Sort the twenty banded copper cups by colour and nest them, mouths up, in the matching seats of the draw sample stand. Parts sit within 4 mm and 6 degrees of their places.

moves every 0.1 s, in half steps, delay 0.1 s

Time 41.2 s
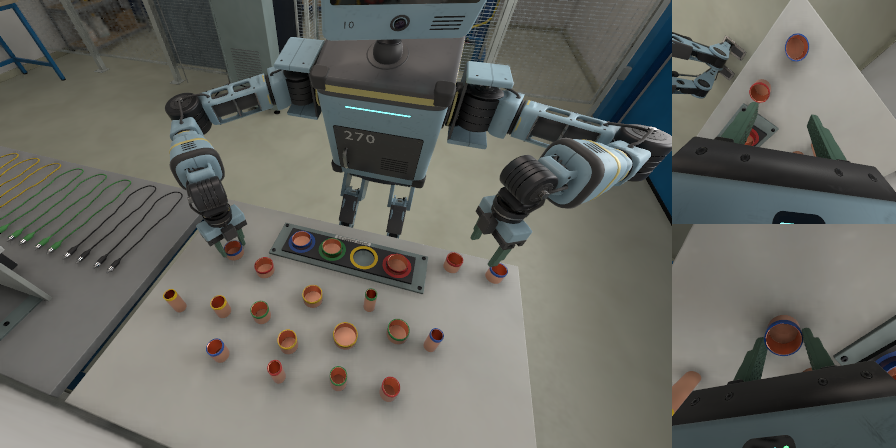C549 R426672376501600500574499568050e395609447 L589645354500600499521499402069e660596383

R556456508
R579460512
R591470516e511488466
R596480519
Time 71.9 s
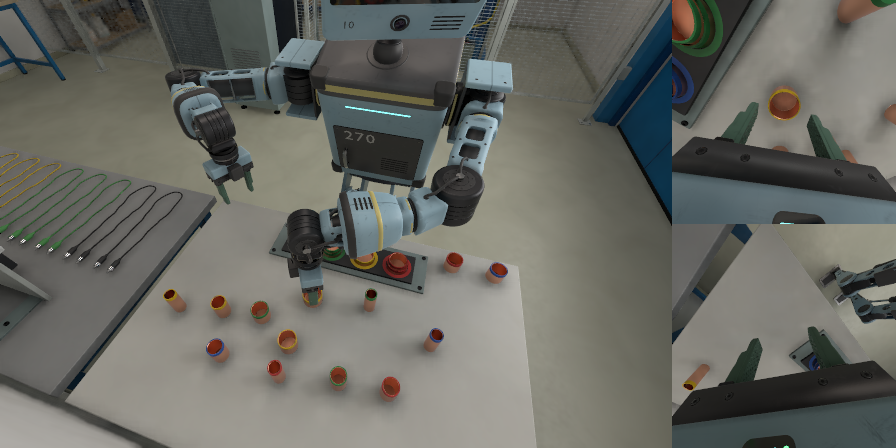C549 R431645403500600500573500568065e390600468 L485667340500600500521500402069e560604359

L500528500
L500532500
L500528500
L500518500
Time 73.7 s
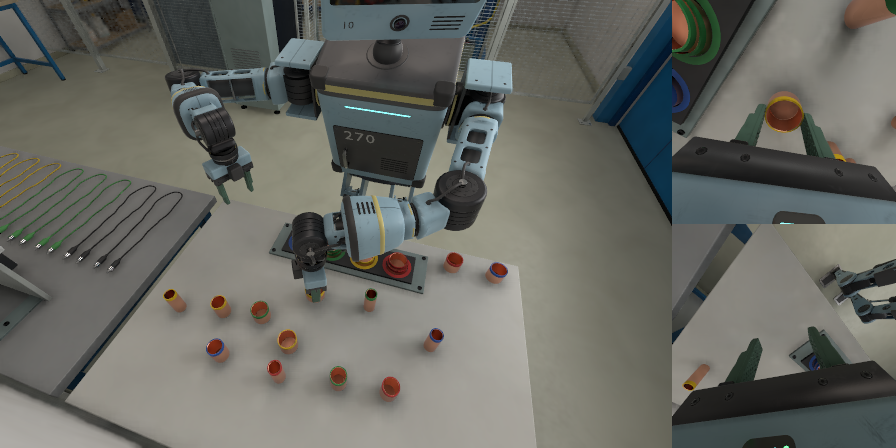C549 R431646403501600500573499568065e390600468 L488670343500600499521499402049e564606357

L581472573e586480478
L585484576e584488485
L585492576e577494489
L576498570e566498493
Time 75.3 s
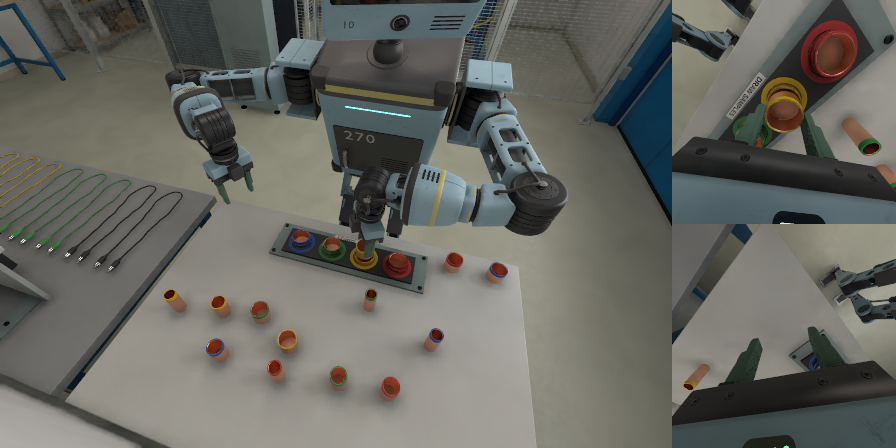C549 R431645403500600500573500568065e390600468 L520665371500600500521500402049e594602351

L498510501
L498512501
L500510500
L500510500
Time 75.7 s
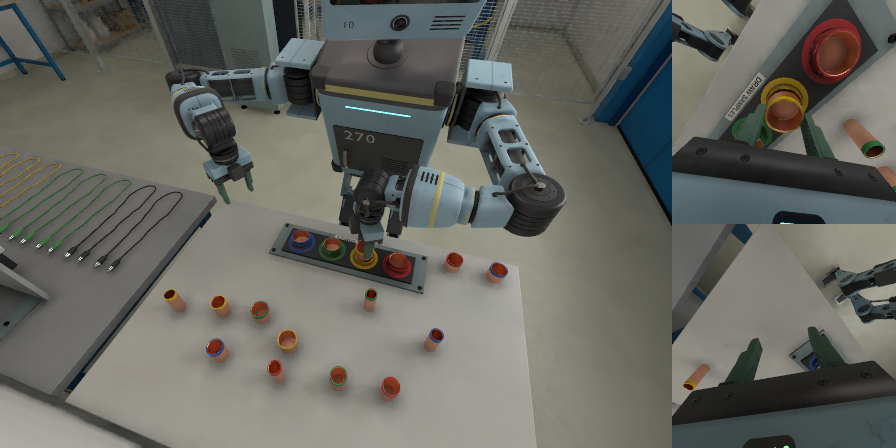C549 R431645403500600500573500568065e390600468 L520667371500600500521500402049e594603351

L500510500
L500510500
L500510500
L500510500
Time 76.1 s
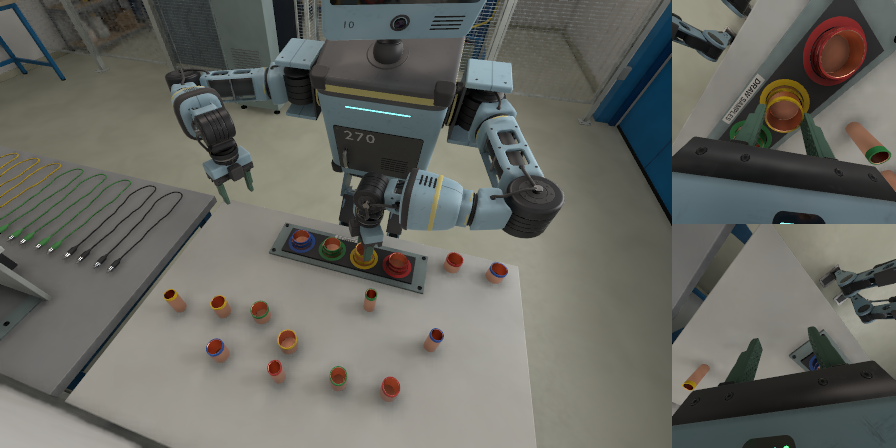C549 R431645403500600500573500568065e390600468 L520669371500600500521500402049e594605351

L500510500
L500510500
L500508500
hold
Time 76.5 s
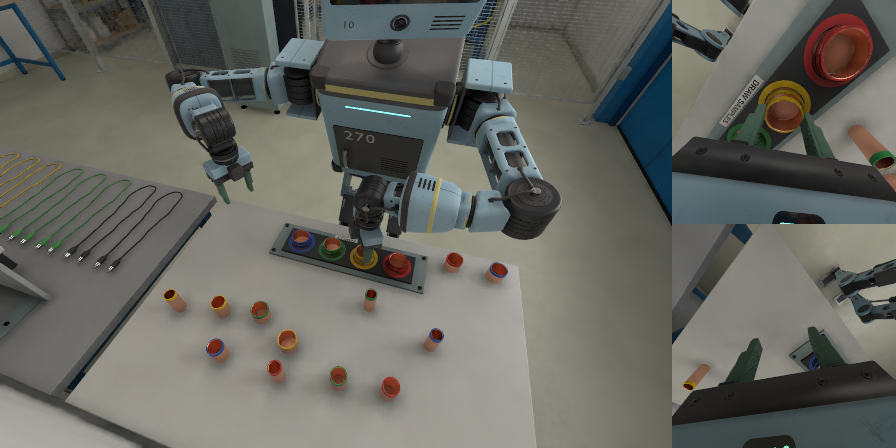C549 R431645403500600500573500568065e390600468 L520671371500600500521500402049e594606352

hold
L500500500500500500515
hold
hold
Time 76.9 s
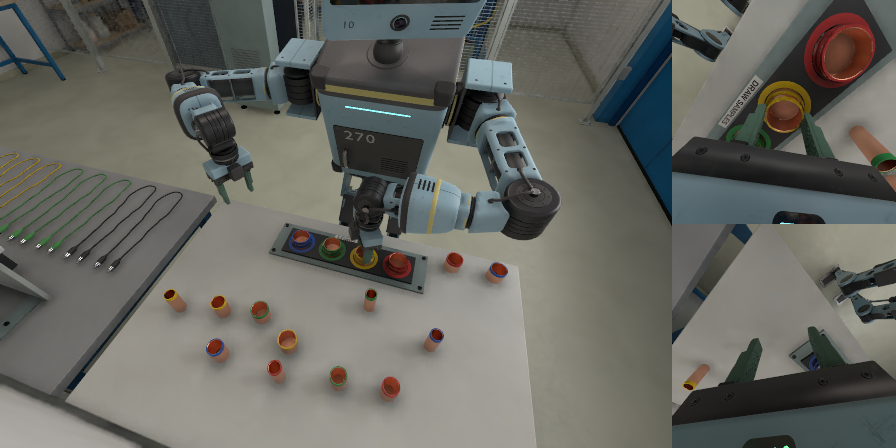C549 R431645403500600500573500568065e390600468 L520672371500600500521500402055e594607352

hold
hold
L502492499
L503478501
L517466500
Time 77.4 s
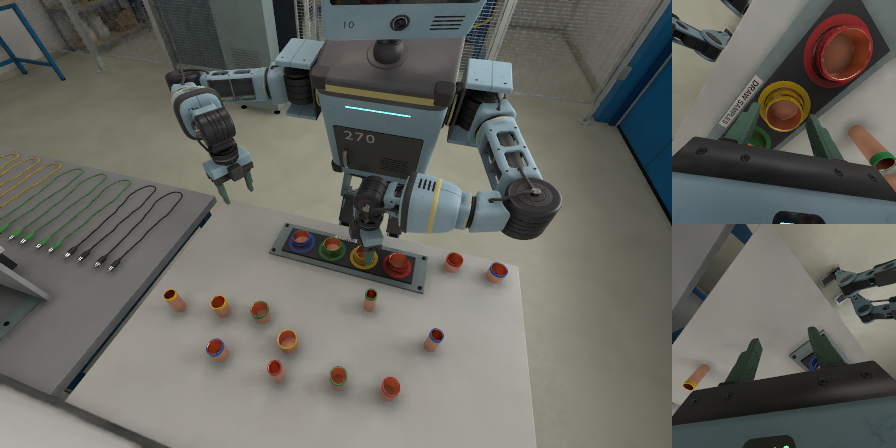C549 R431645403500600500573500568065e390600468 L520671370500600500521500402064e594606352

L542460498500500500497
L570466494
L593478492e596478512
L605490492e608484523
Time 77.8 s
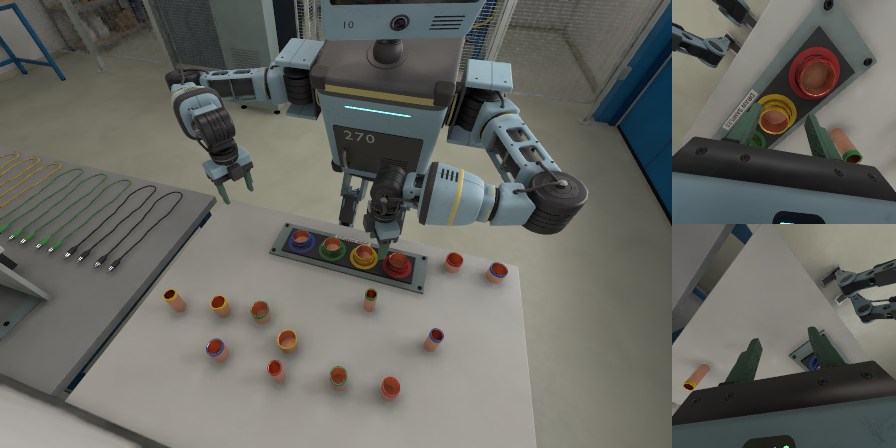C549 R431646403501600500573499568065e390600468 L531663370499600499521500402061e603602352

L606494494e611490532
L606498494e613496542
L607500491e610494552
L607504491
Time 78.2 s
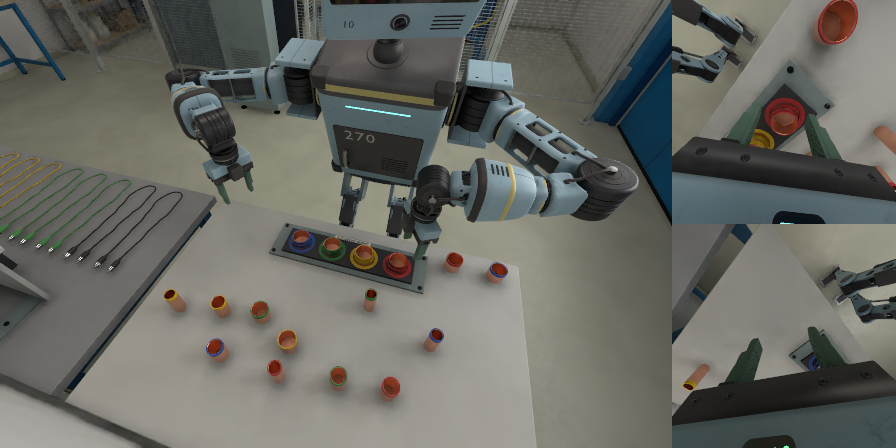C549 R431645403501600500573499568065e390600468 L554662368499600500521500402061e628600358

L605504492
L597504493
L585506493
L560508496
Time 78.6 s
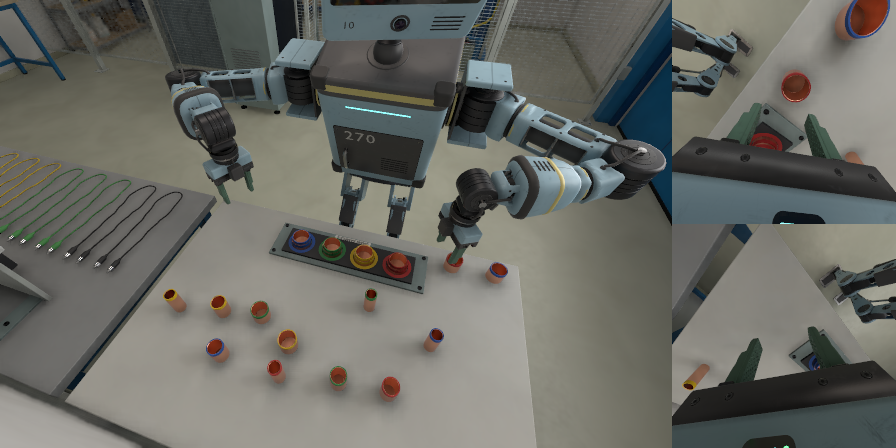C549 R431645403500600500573500568065e390600468 L576663366499600500521500402061e651600373

L535512498
L516510498
hold
hold
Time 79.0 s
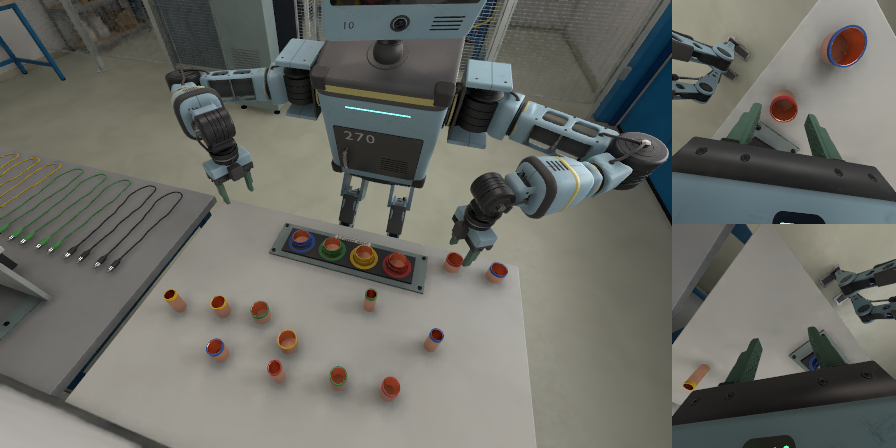C549 R431645403500600500573500568065e390600468 L584665365500600500521500402061e658600381

hold
hold
L495508498
L490516497
L491526499
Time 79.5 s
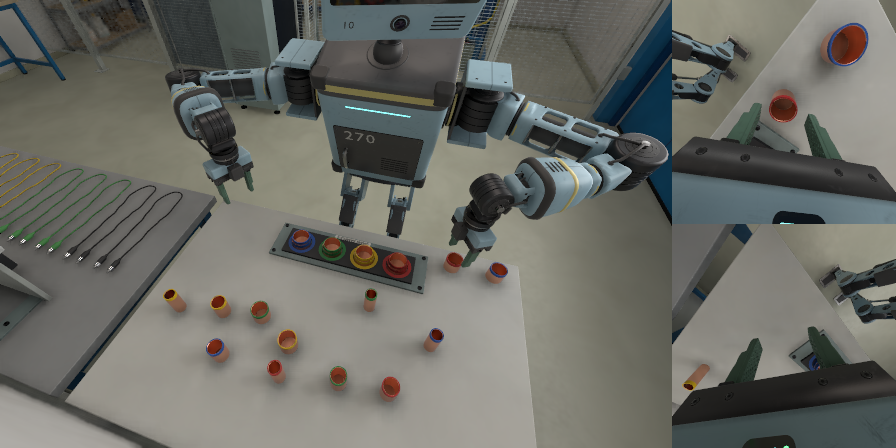C549 R431645403500600500573500568065e390600468 L583666365500600500521500402061e658600381

L496532499
L500528500
L500518500
L500508500
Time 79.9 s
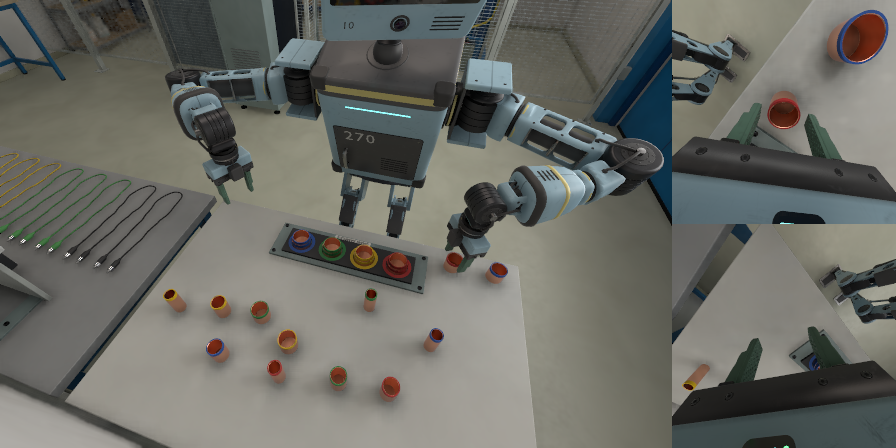C549 R431645403500600500573500568065e390600468 L582672365500600500521500402061e656603379

hold
hold
L500500500500500500471
hold
hold
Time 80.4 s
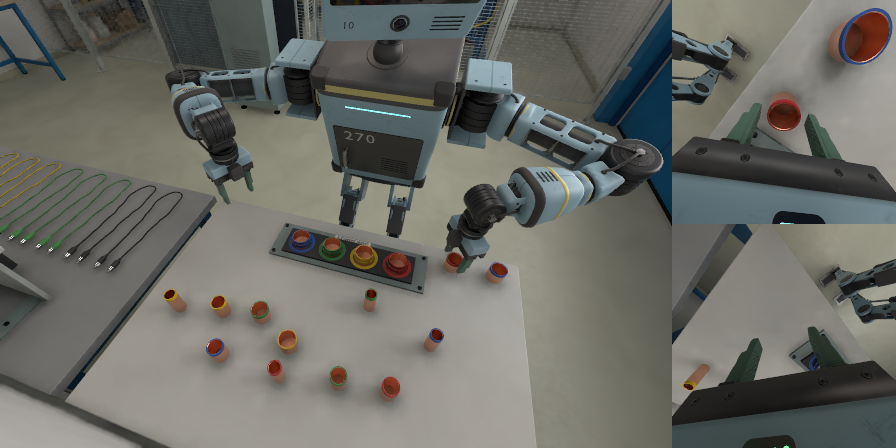C549 R431645403500600500573500568065e390600468 L582672365500600500521500402056e656603379

hold
hold
hold
L496488499
L489476500
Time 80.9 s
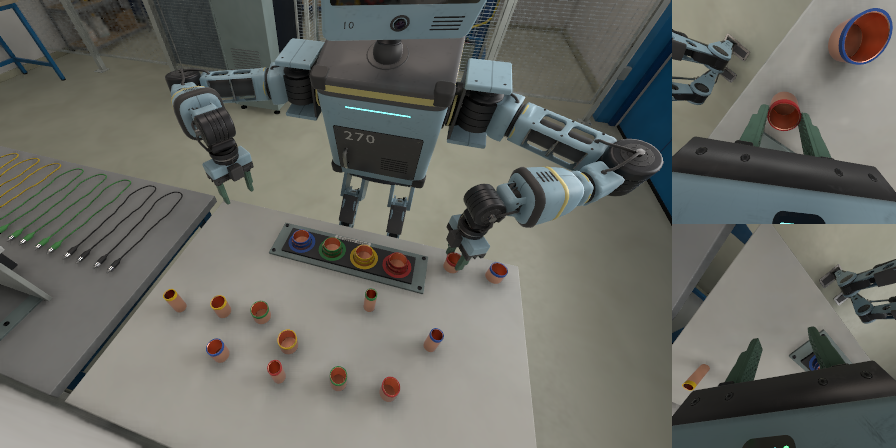C549 R431645403500600500573500568065e390600468 L582672365500600500521500402043e656603379

L468460499e478482474
L444450497e455478452
L422454496e433482437
L407464495e416488430
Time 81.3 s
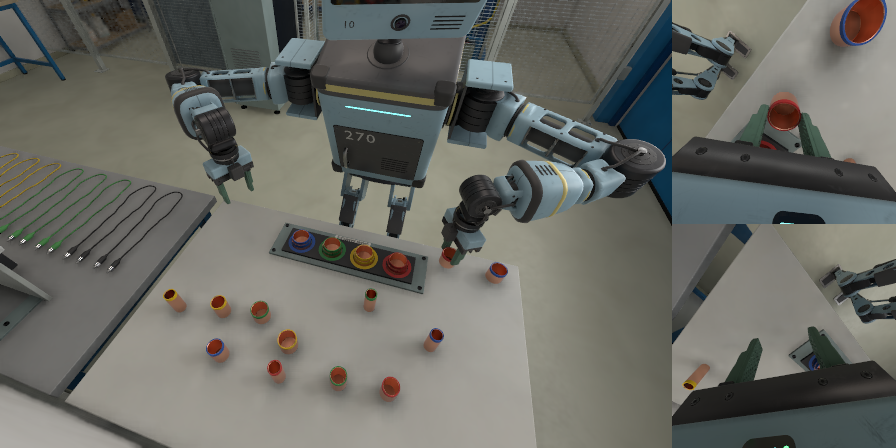C549 R431645403500600500573500568065e390600468 L575665365500600500521500402043e651600374

L400472493e404488433
L401482495e403494441
L414490497e414496456
L429498498
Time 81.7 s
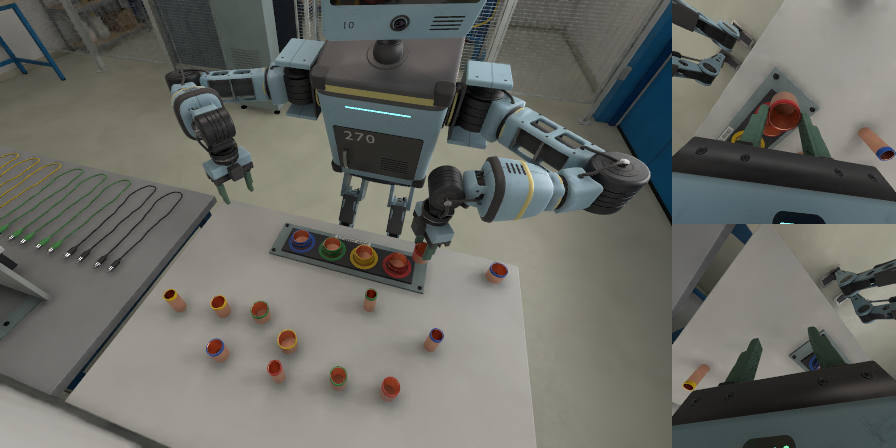C549 R431645403500600500573500568065e390600468 L554659364500600500521500402043e631598360

L450504497
L471508497
L489506500
L498502501
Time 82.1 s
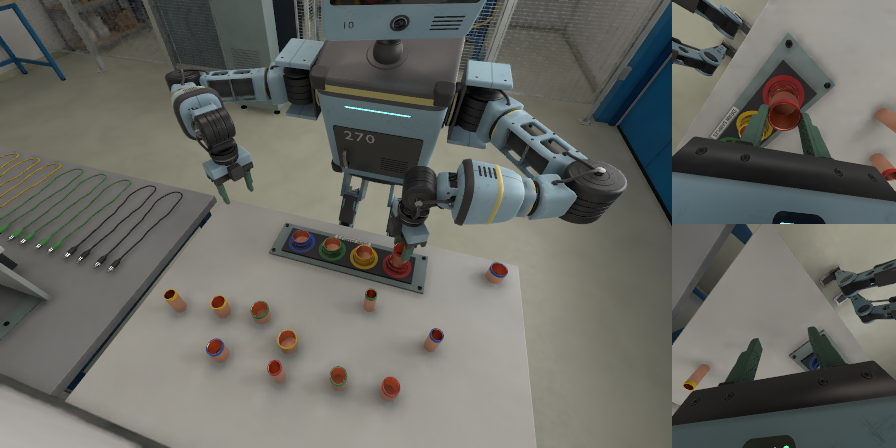C549 R431645403500600500573500568065e390600468 L543659363500600500521500402043e619598355

hold
hold
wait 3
L501502502
L501506504
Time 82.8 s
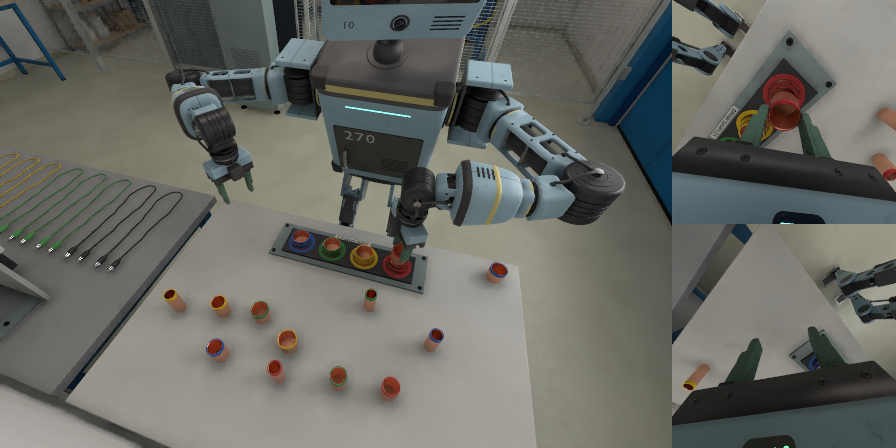C549 R431645403500600500573500568065e390600468 L542660363500600500521500402043e619599355

L501514504
L501518502
L500516500
L500516500
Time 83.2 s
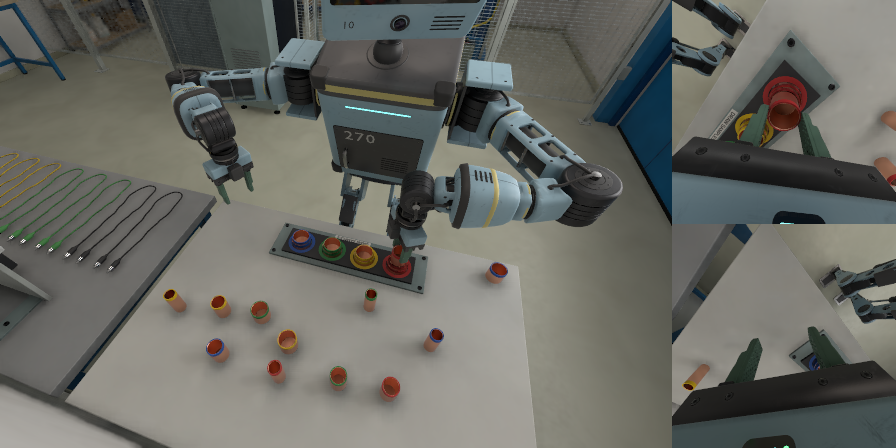C549 R431645403500600500573500568065e390600468 L543663364500600500521500402043e619600355

L500520500
L499522498
L499520498
L500516500
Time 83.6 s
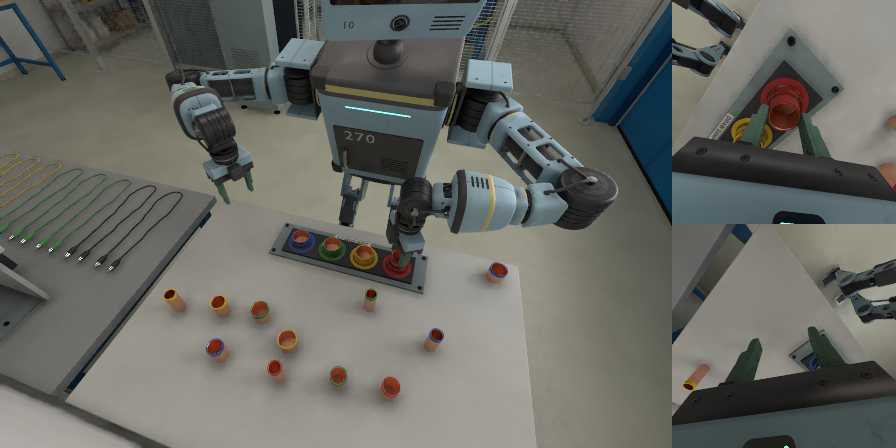C549 R431645403500600500573500568065e390600468 L543667364500600500521500402043e619603355

hold
hold
hold
L500500500500500500515
hold
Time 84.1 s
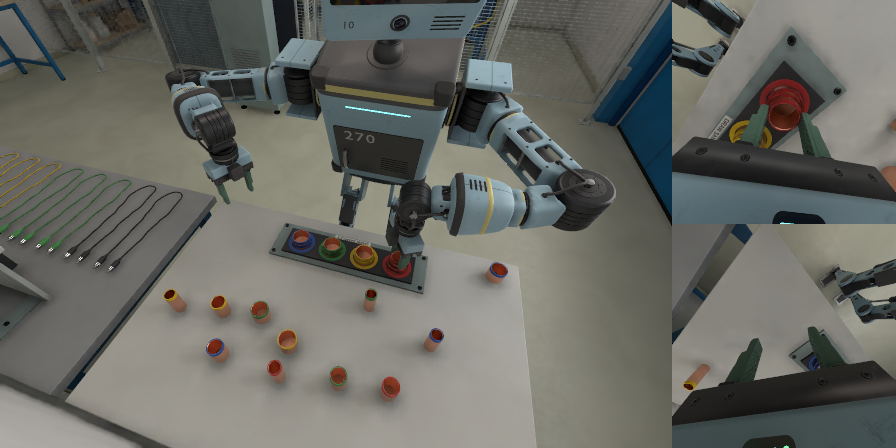C549 R431645403500600500573500568065e390600468 L543669364500600500521500402043e619604355

hold
hold
L500494500
L502484499
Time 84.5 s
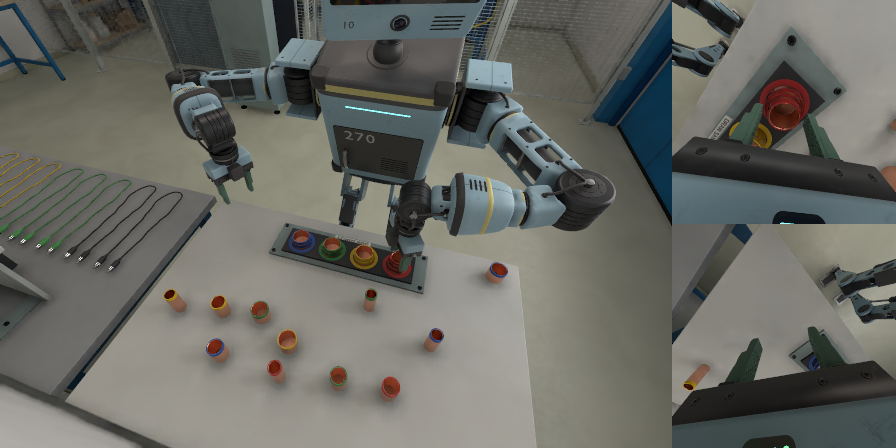C549 R431645403500600500573500568065e390600468 L543669364500600500521500402058e619604355

L512470498
L531462497
L558466496500500500504e561474523
L580478493e581480537
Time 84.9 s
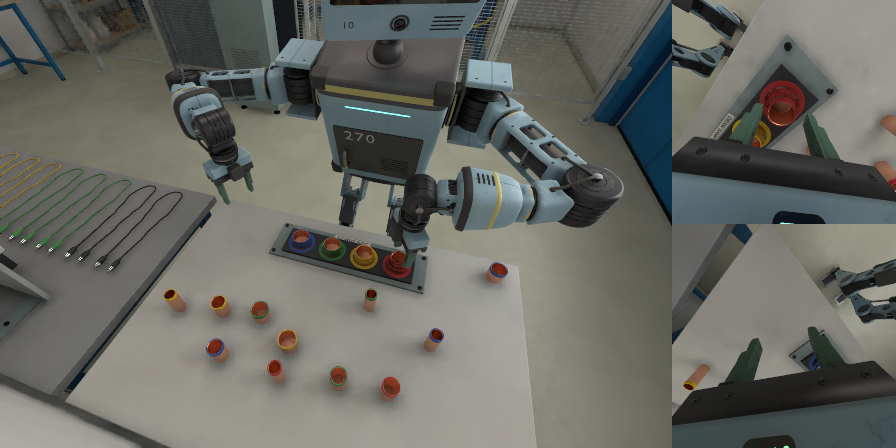C549 R431646403500600500573499568065e390600468 L546663363500600500521500402058e622601356

L595490492e597490550
L601498491
L599502492
L598502490
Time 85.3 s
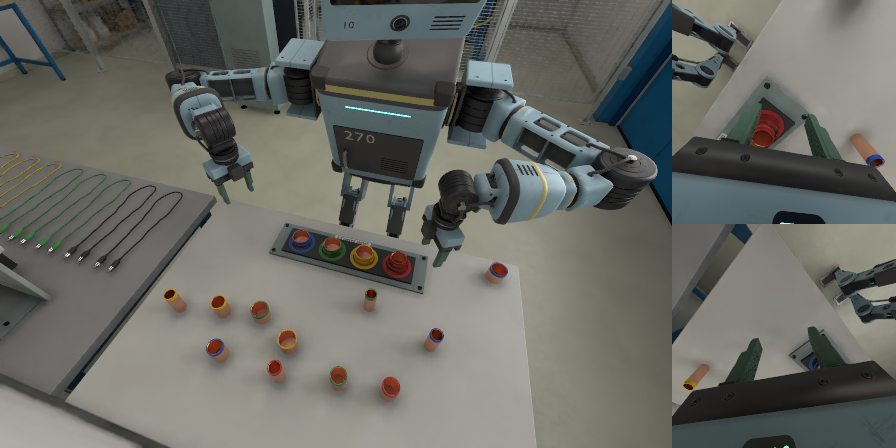C549 R431645403500600500573500568065e390600468 L562660362499600500521500402062e642598366

L598504490
L600506490
L598508490
L597508491
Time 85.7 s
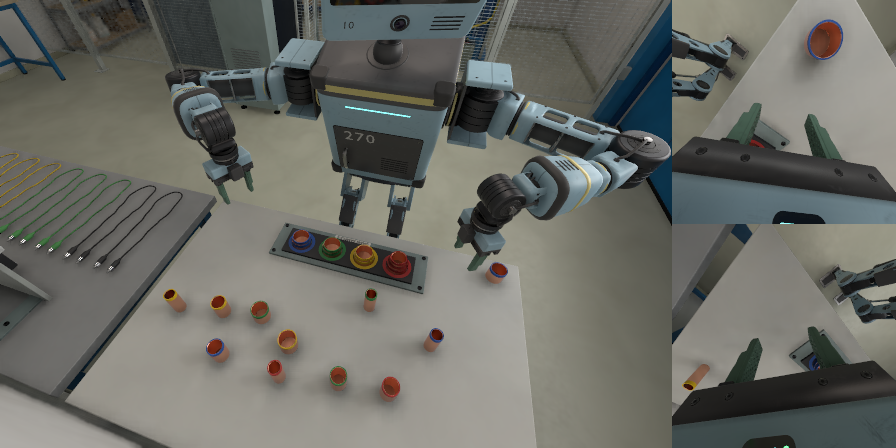C549 R431645403500600500573500568065e390600468 L587661359499600500521500402062e660599384

L588508492
L578510491
L555510493497500499500
L533512497
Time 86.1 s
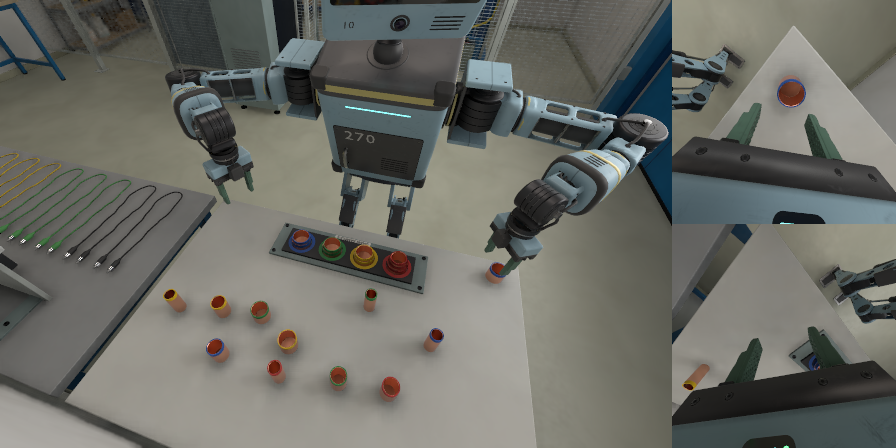C549 R431645403500600500573500568065e390600468 L604663358499600500521501402062e670599400

L515510499
hold
L502502499
hold
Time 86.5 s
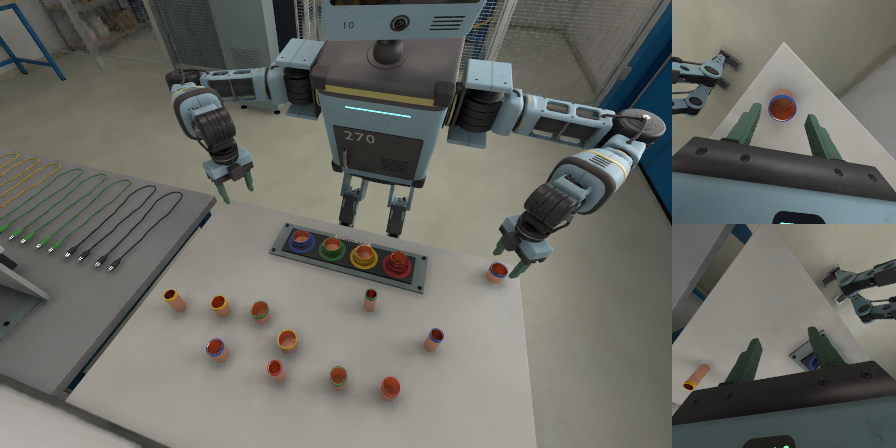C549 R431645403500600500573500568065e390600468 L611665357500600499521499402062e671599404

L500500500
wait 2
L496506499
L492514501
L492526501
L496532501
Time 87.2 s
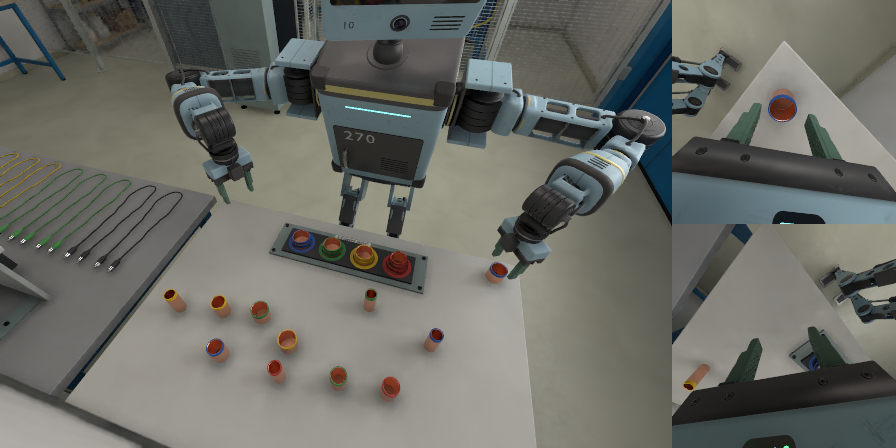C549 R431645403500600500573500568065e390600468 L610666357500600499521499402062e671599403

L498528501
L500518500
L500508500
L500502500
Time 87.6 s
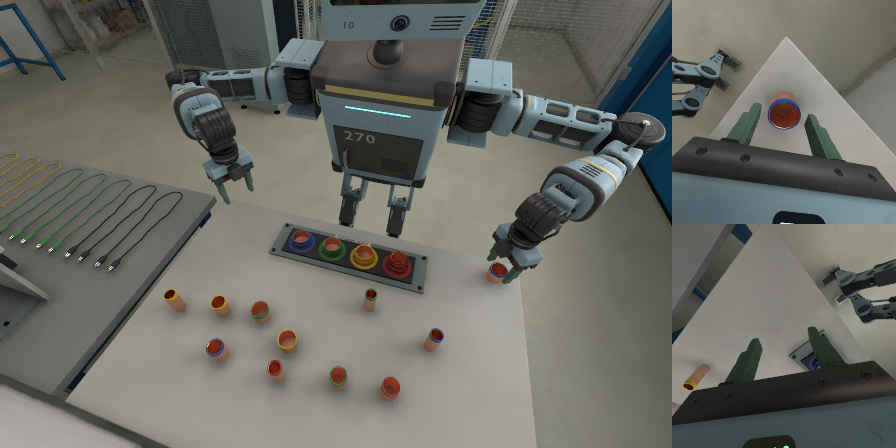C549 R431645403500600500573500568065e390600468 L609672357500600499521499402062e670600401

hold
L500500500500500500471
hold
hold
hold
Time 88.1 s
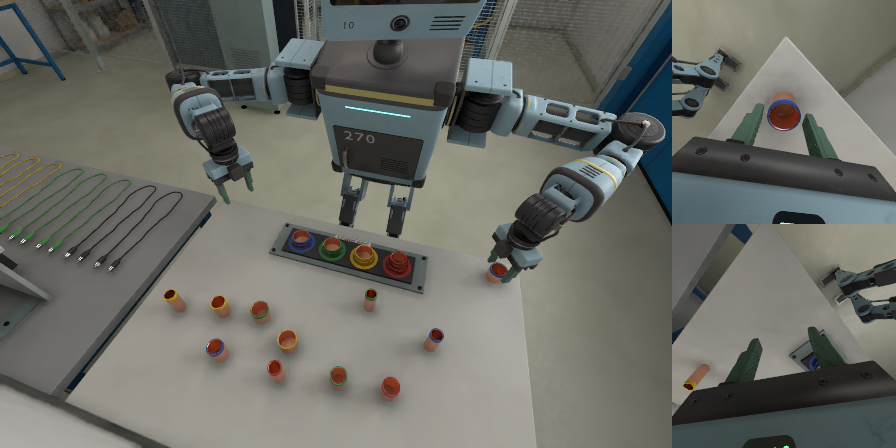C549 R431645403500600500573500568065e390600468 L610672357500600499521499402048e670600401

hold
hold
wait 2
L492488503
L481476507
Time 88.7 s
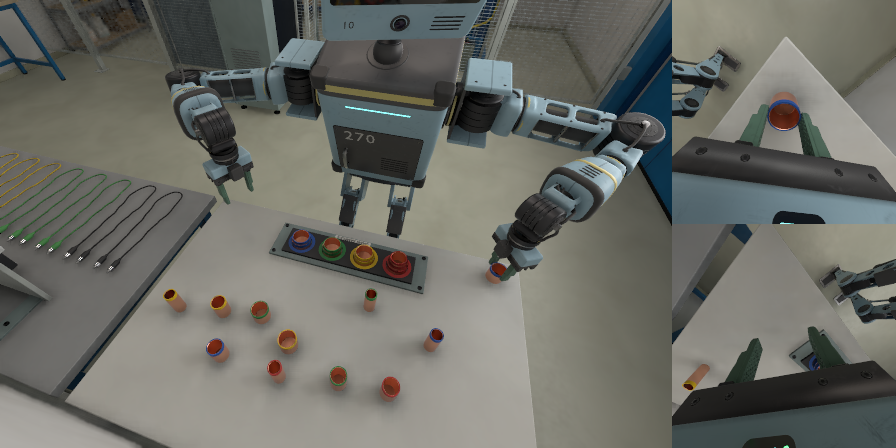C549 R431645403500600500573500568065e390600468 L609672357500600499521499402043e670600401

L454466514
L427460522
L410464528502500499500e462492429
L401470531
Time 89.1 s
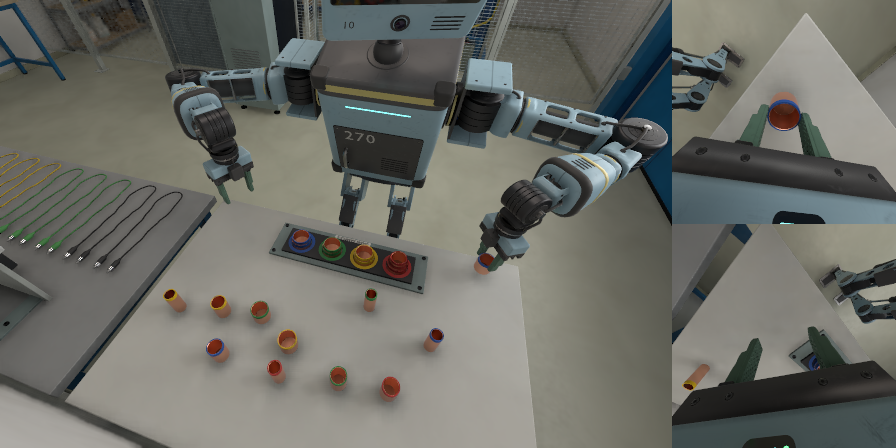C549 R431645403500600500573500568065e390600468 L597665361500600499521499402043e668600396

L397474533
L396480535
L395482533
L395484533e401490414
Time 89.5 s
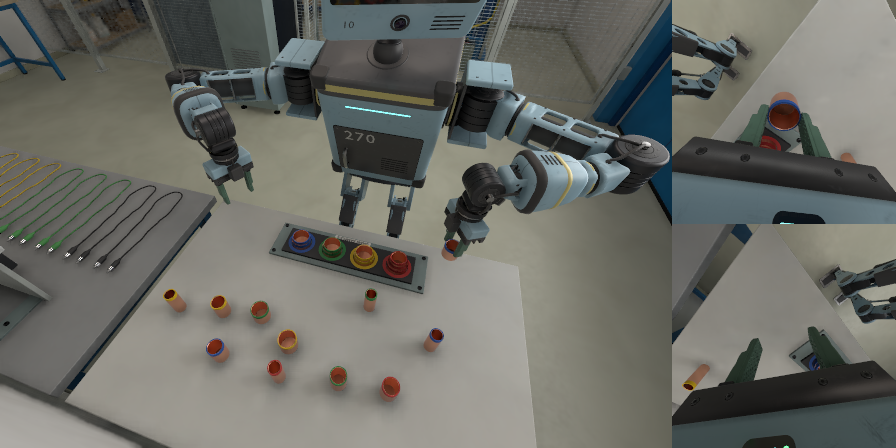C549 R431645403500600500573500568065e390600468 L575660368500600499521499402043e654599376

L396486535e391488422
L396486535e384490431
L396488535e379494441
L394488536e372496452
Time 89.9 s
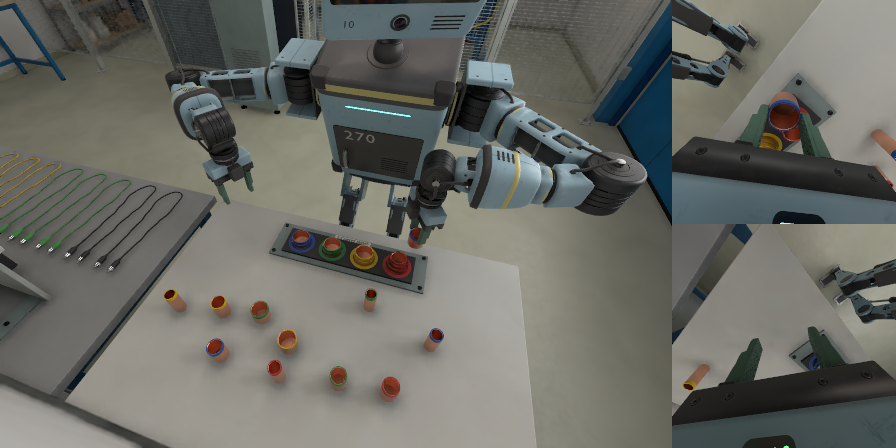C549 R431646403500600500573499568065e390600468 L552657376500600499521499402043e630597359

L394490536e373496465
L396492537e375496477
L396492537e379496488
L396494537e380500498
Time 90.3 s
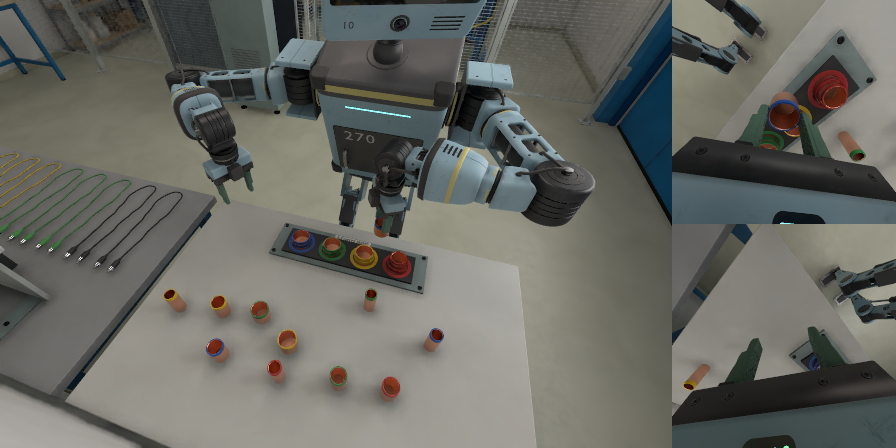C549 R431646403500600500573500568065e390600468 L529655384500600499521499402043e602596351

L394494536e382498508
L396498537e388500514
L395500538e390502525
L396502537e396504531
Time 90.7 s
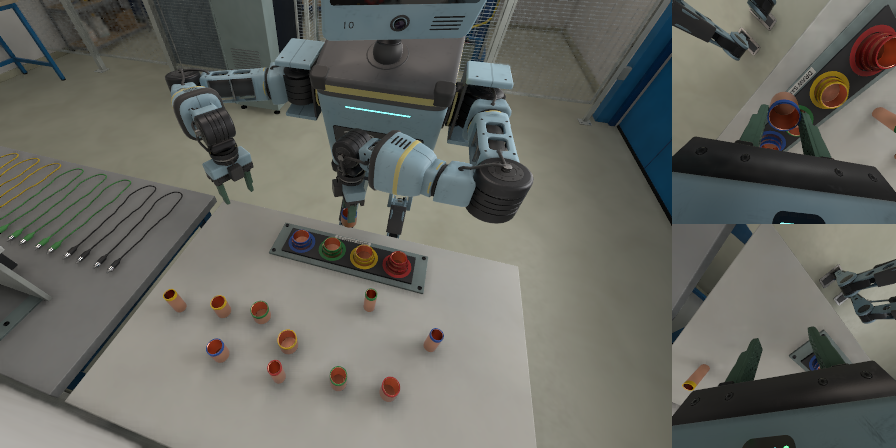C549 R431646403500600500573499568065e390600468 L506654392500600499521499402043e576595353

L408504533e410504534
L423510530e425508533
L449510518e453506523
L471512508e475508513
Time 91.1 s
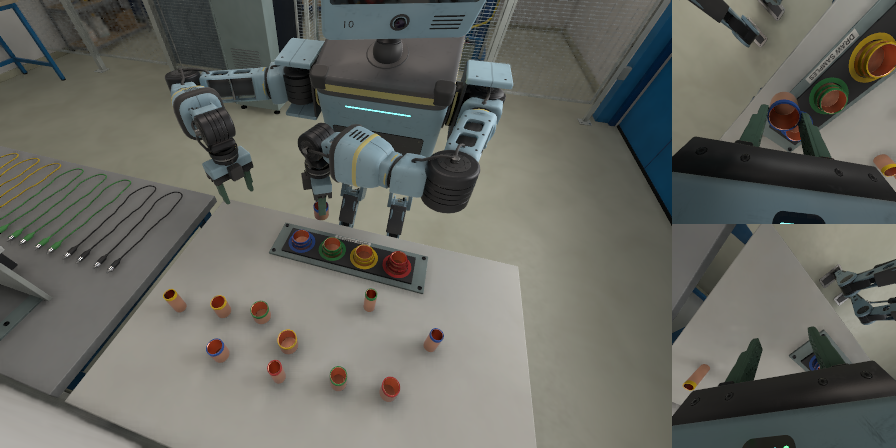C549 R431645403500600500573500568065e390600468 L487656400500600499521499402043e555596361

L488508502e489504506
L498502501502500499500
hold
hold
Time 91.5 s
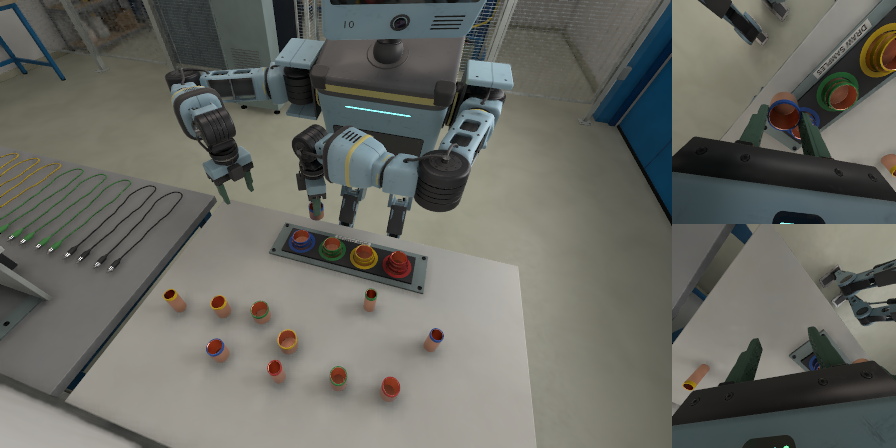C549 R431645403500600500573500568065e390600468 L485657401500600500521500402043e552597363

B501500500
B509498499
B523494499
B536490498
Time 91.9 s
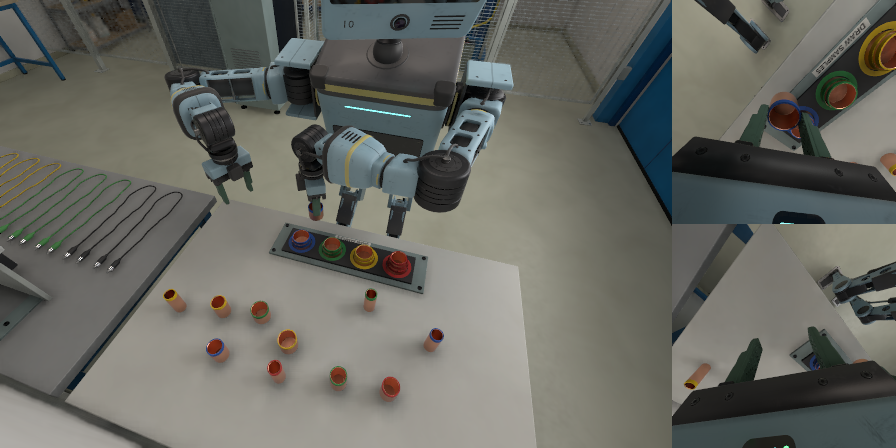C549 R430645402500600500573500568065e390600467 L484656399500600499521499402043e551598361

B541489498
B536491498
B521495499
hold
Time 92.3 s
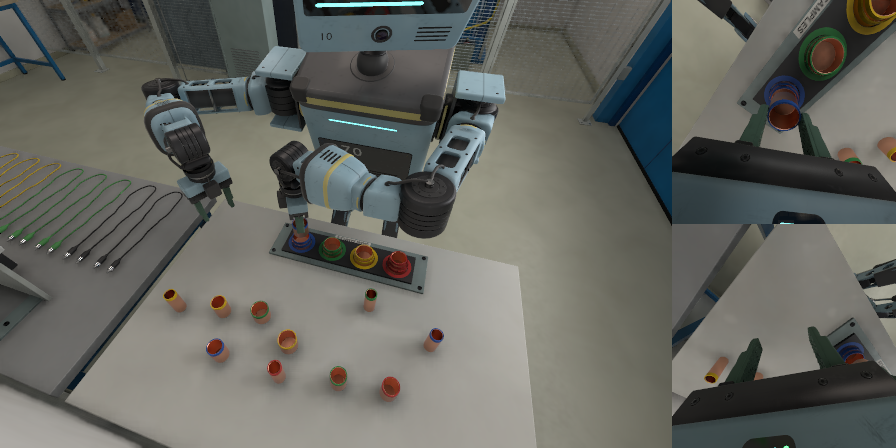C549 R420646386501600501574499568065e381600454 L474657383501600500521500402043e542598347

hold
hold
hold
L496502495500500500500
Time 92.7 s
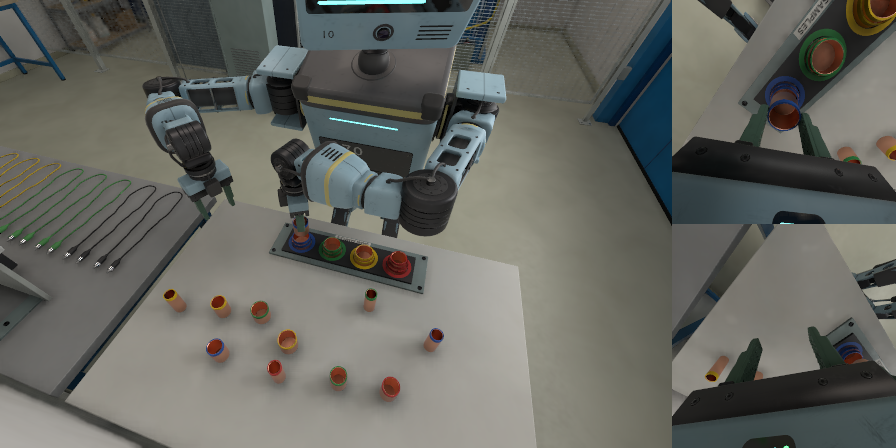C549 R421645388500600500574500568065e380600453 L475657385500600500521500402043e541597346

L499500498
hold
hold
hold
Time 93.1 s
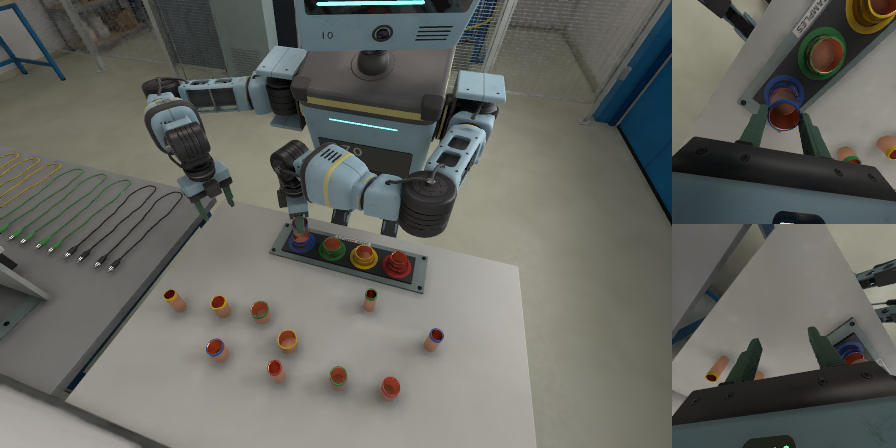C549 R421645388500600500574500568065e380600453 L475657385500600500521500402043e541597346

hold
L500504500
L500508500
L498510501
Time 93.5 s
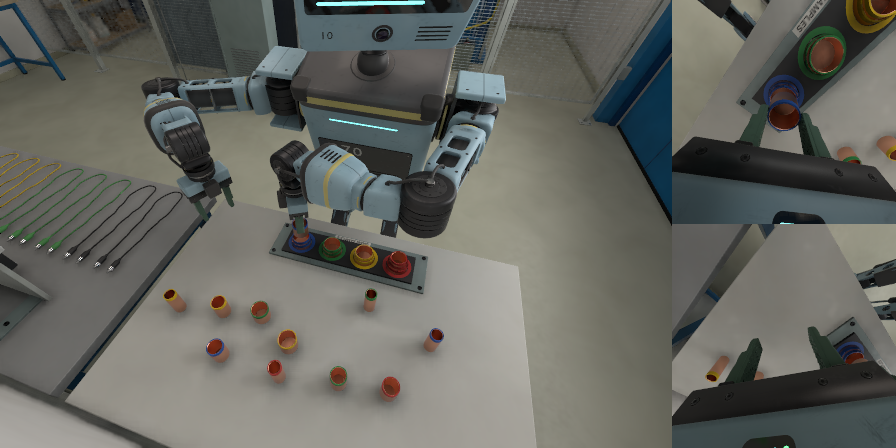C549 R421645387500600500574500568065e380600453 L475657384500600500521500402043e541598346

L497510499
hold
hold
hold
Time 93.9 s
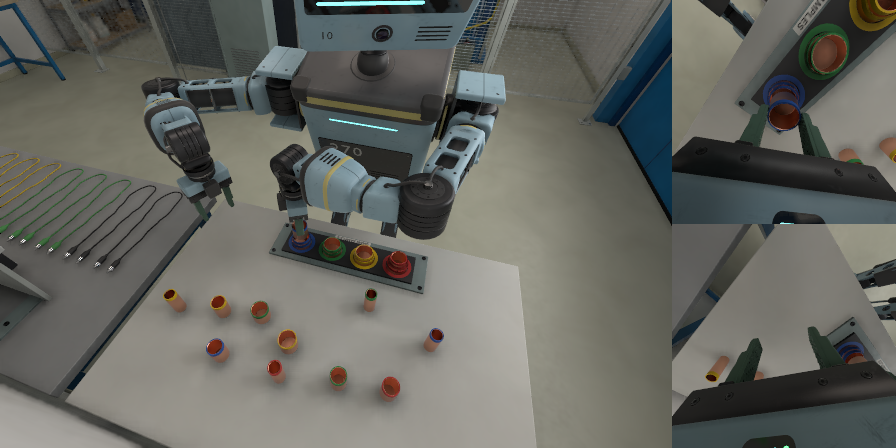C549 R421645387500600500574500568065e380600453 L474659384500600500521500402043e541599346

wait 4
L501504502
L501508502
L499514503
L498516501
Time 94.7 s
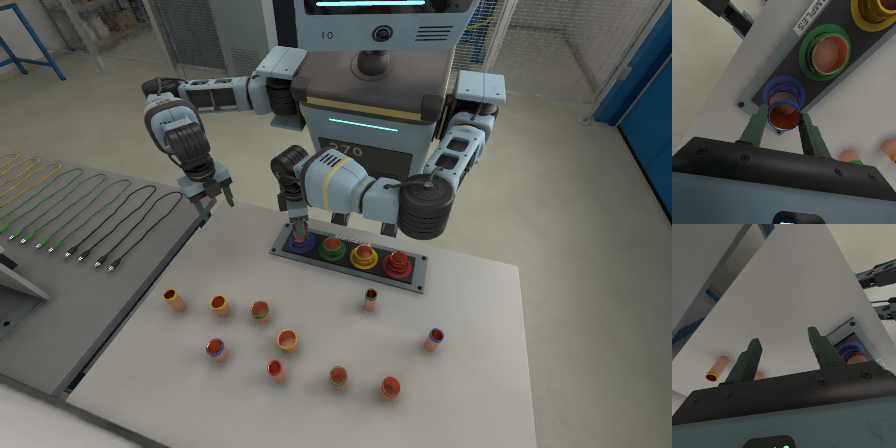C549 R421645387500600500574500568065e380600453 L474660384500600500521500402043e541599346

L500516500
L502516499
L502520499
L500522500
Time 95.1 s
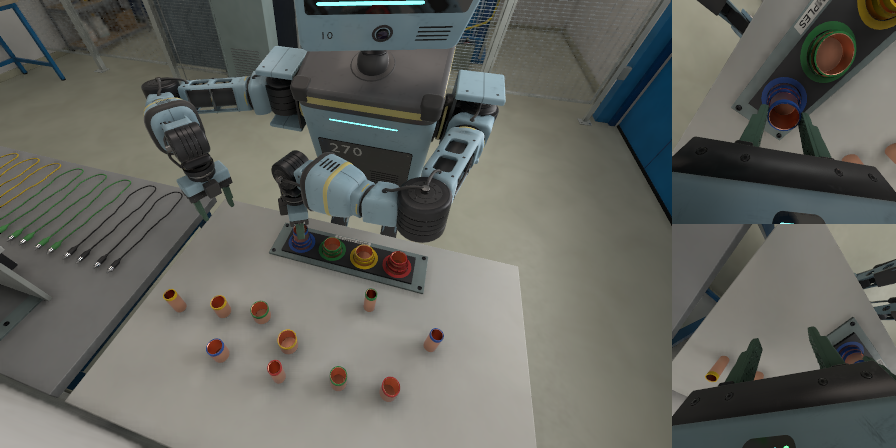C549 R421645387500600500574500568065e380600453 L474665384500600500521500402043e541602346

L500520500
L500516500
hold
hold
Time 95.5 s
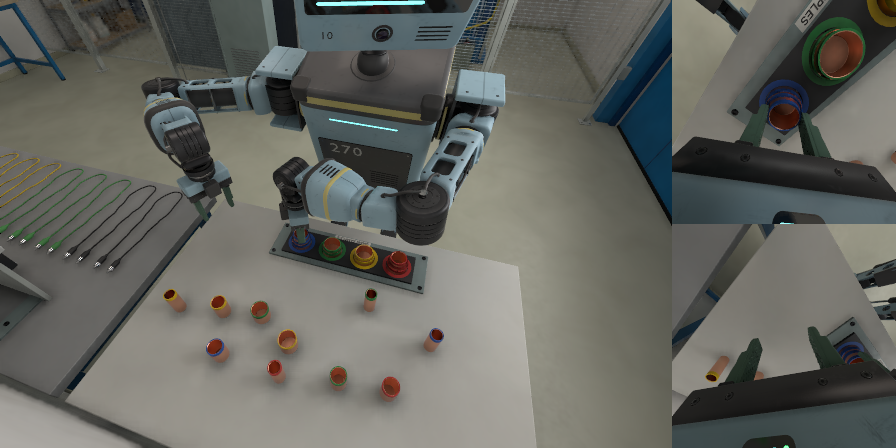C549 R421645387500600500574500568065e380600453 L474669384500600500521500402043e541604347

hold
R502502487500500500489 L500500500500500500515
R506506468 L500498500
R511512441 L501486497
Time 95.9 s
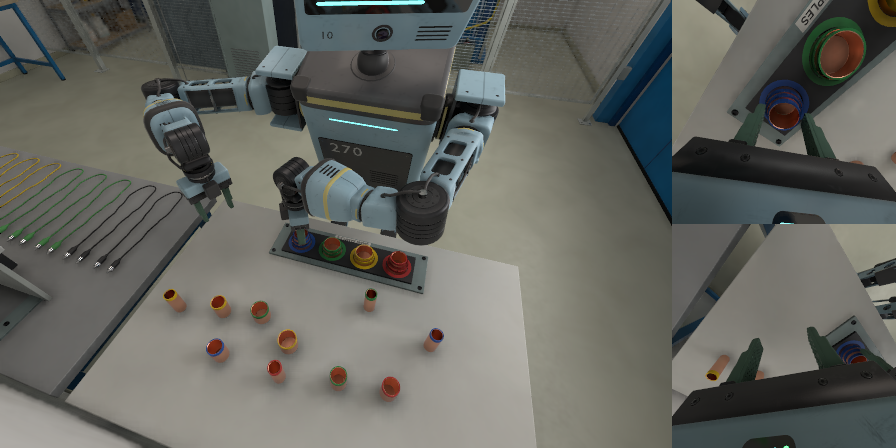C549 R421646385500600500574500568055e380600452 L474669385500600500521500402057e541604347

R515514418 L509470495
R518518402 L529452487
R520520395 L549438478e548460474
R521520393 L571440468e571460466
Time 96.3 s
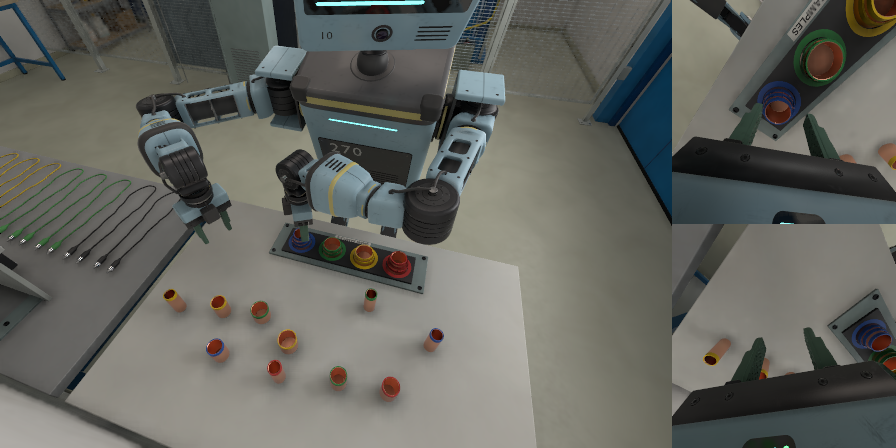C549 R424649367501600501574499568054e383603435 L478661383500600500521500402058e544601345

R521518393e540506409 L586452463e588468466
R519518393e546504414 L595464457
R519516393e553504415 L597470457
R518522391e561506415 L601480455
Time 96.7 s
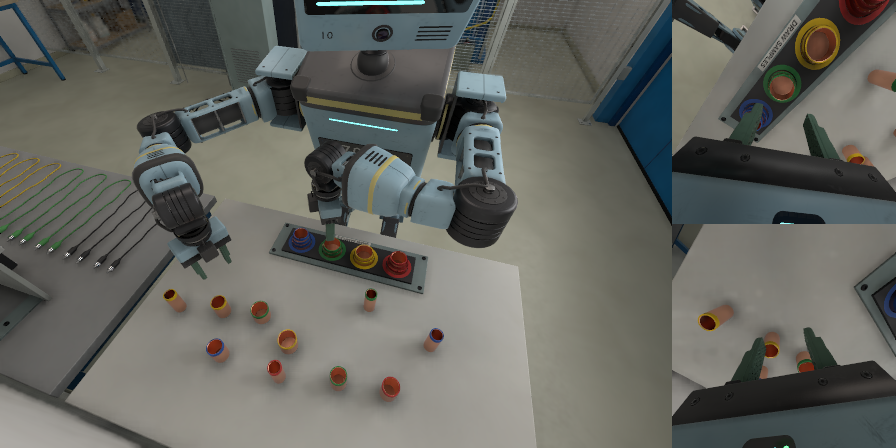C549 R428652347501600501574499568054e392605415 L494651375499600499521500402058e562594338

R518520391 L601482455
R519520393 L601486455
R518520396 L601488455
R516520403 L603492455
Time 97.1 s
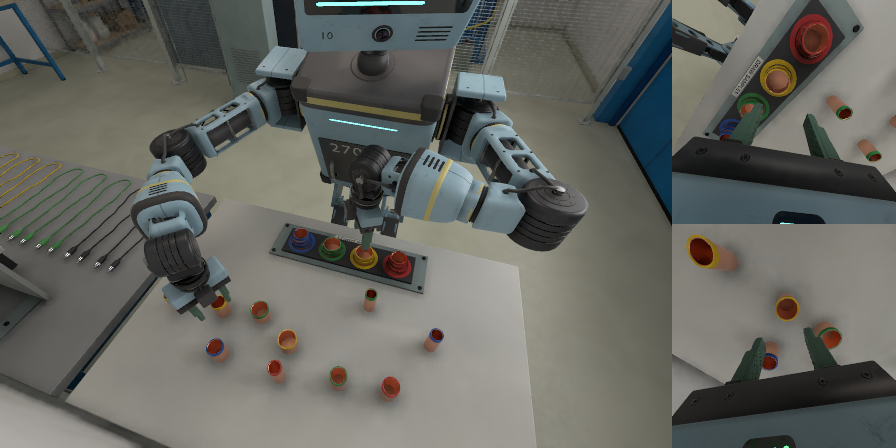C549 R432657324501600501574498567054e406606396 L516647365499600500521500402058e587592335

R513518419 L600494453e621498529
R508514444 L600496453e618498539
R503510467 L601496455e615502548
R501508485 L601498455e609506556
